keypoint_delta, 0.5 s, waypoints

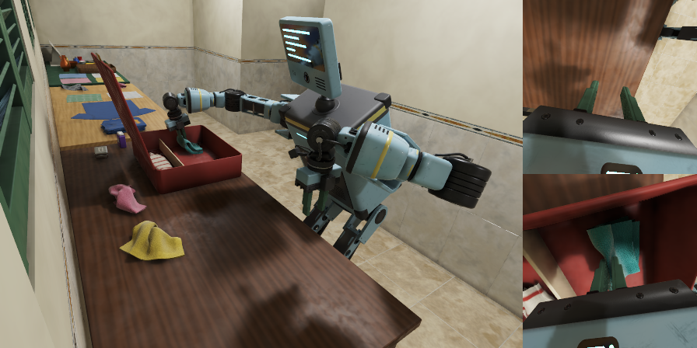R -364 580 1494, 22 97 13, 81 -26 52, 8. L 169 445 697, 2 100 0, 86 -2 52, 41. Base. Camera 654, 3 45 89, 100 -6 0

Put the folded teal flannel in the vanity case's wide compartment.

R480535485503498504496500500 L500500500 B500500500
